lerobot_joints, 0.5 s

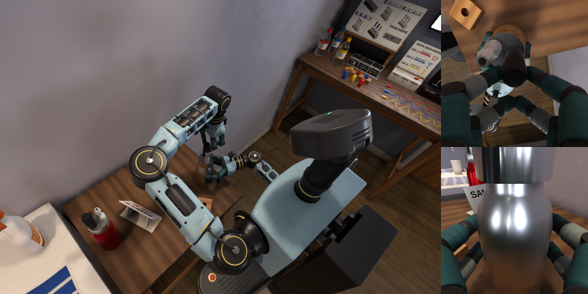R joints -15 -7 -6 112 -106 66 -170, 415 23 93, 37 93 -8, 93 -37 1, 66, tips 18 -41 131, 19 42 131, -19 42 131, -19 -42 131. L joints 105 16 -89 93 104 -94 -110, 426 -4 245, 0 0 -100, 99 -12 0, 20, tips 19 17 131, 19 -19 131, -19 -5 127, -19 6 127. Torso joints 741. Base. Camera 1 401 951, 43 -46 -77, -63 -77 11
{"right_j1.pos": -14.9, "right_j2.pos": -6.5, "right_j3.pos": -6.2, "right_j4.pos": 111.8, "right_j5.pos": -106.4, "right_j6.pos": 65.8, "right_j7.pos": -170.1, "right_grip.pos": 59, "right_thumb_x.pos": 18.5, "right_thumb_y.pos": -40.8, "right_thumb_z.pos": 130.6, "right_index_x.pos": 18.6, "right_index_y.pos": 41.5, "right_index_z.pos": 130.9, "right_middle_x.pos": -18.6, "right_middle_y.pos": 42.1, "right_middle_z.pos": 130.7, "right_ring_x.pos": -18.6, "right_ring_y.pos": -41.5, "right_ring_z.pos": 130.7, "left_j1.pos": 104.6, "left_j2.pos": 16.4, "left_j3.pos": -89.4, "left_j4.pos": 93.1, "left_j5.pos": 104.5, "left_j6.pos": -93.7, "left_j7.pos": -109.8, "left_grip.pos": 18, "left_thumb_x.pos": 19.0, "left_thumb_y.pos": 17.4, "left_thumb_z.pos": 131.1, "left_index_x.pos": 18.6, "left_index_y.pos": -18.6, "left_index_z.pos": 131.3, "left_middle_x.pos": -18.6, "left_middle_y.pos": -5.4, "left_middle_z.pos": 127.0, "left_ring_x.pos": -18.6, "left_ring_y.pos": 5.9, "left_ring_z.pos": 126.9, "t1.pos": 740.9, "forward.pos": 0.0, "left.pos": 0.0, "turn_left.pos": 0.0}

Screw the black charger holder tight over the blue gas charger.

{"right_j1.pos": -14.7, "right_j2.pos": -6.3, "right_j3.pos": -6.0, "right_j4.pos": 111.4, "right_j5.pos": -106.1, "right_j6.pos": 66.2, "right_j7.pos": -170.1, "right_grip.pos": 46, "right_thumb_x.pos": 18.3, "right_thumb_y.pos": -14.7, "right_thumb_z.pos": 126.6, "right_index_x.pos": 19.6, "right_index_y.pos": 3.7, "right_index_z.pos": 120.9, "right_middle_x.pos": -17.6, "right_middle_y.pos": 2.2, "right_middle_z.pos": 121.6, "right_ring_x.pos": -17.6, "right_ring_y.pos": -4.6, "right_ring_z.pos": 120.8, "left_j1.pos": 104.6, "left_j2.pos": 16.5, "left_j3.pos": -89.4, "left_j4.pos": 93.1, "left_j5.pos": 104.5, "left_j6.pos": -93.8, "left_j7.pos": -110.0, "left_grip.pos": 24, "left_thumb_x.pos": 19.3, "left_thumb_y.pos": 22.4, "left_thumb_z.pos": 131.4, "left_index_x.pos": 18.6, "left_index_y.pos": -23.2, "left_index_z.pos": 131.4, "left_middle_x.pos": -18.6, "left_middle_y.pos": -10.1, "left_middle_z.pos": 127.2, "left_ring_x.pos": -18.6, "left_ring_y.pos": 10.3, "left_ring_z.pos": 127.1, "t1.pos": 740.7, "forward.pos": -0.1, "left.pos": 0.0, "turn_left.pos": 0.0}
